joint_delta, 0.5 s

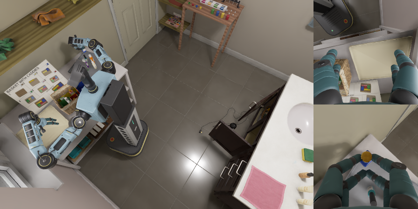R joints 95 45 -118 46 -101 61 -20, 635 -558 899, 26 -46 -85, -88 -48 0, 15, tips 19 -14 131, 19 17 131, -19 6 128, -19 -5 128. L joints 133 88 -114 131 -77 100 105, 346 314 1022, 4 -3 -100, 50 87 0, 112, tips 19 66 131, 19 -66 131, -19 -66 131, -19 66 131. Torso joints 663. Base. Camera -588 424 2210, 17 -41 -90, -94 -33 -3

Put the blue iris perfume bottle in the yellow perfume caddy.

R691578483714481624482485t500514494i500479490m500491496r500509495 Li500500500m500500500r500500500 B500500500
